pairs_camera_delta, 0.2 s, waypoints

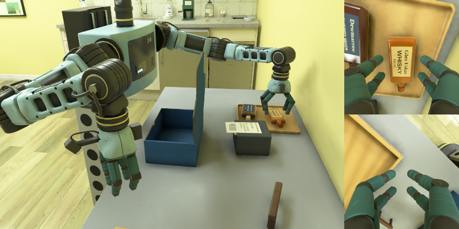R -106 140 598, 3 90 43, -46 -37 81, 20, tips 19 -18 131, 19 18 131, -19 18 131, -19 -18 131. L 424 -21 1175, 3 90 43, 100 0 -6, 66, tips 19 41 131, 19 -41 131, -19 -41 131, -19 41 131. Base. Camera 549, -3 -90 -43

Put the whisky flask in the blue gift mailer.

R: position x=+0 y=+0 z=+0 thumb thumb_x=+0 thumb_y=+1 thumb_z=+0 index index_x=+0 index_y=+0 index_z=+0 middle middle_x=+0 middle_y=+0 middle_z=+0 ring ring_x=+0 ring_y=+0 ring_z=+0 | L: position x=+1 y=+22 z=+11 rotation rx=-0.1 ry=+0.1 rz=-0.2 grip=-1 thumb thumb_x=+0 thumb_y=+0 thumb_z=+0 index index_x=+0 index_y=-1 index_z=+0 middle middle_x=+0 middle_y=+0 middle_z=+0 ring ring_x=+0 ring_y=+0 ring_z=+0 | base forward=+0 left=+0 turn_left=+0.0
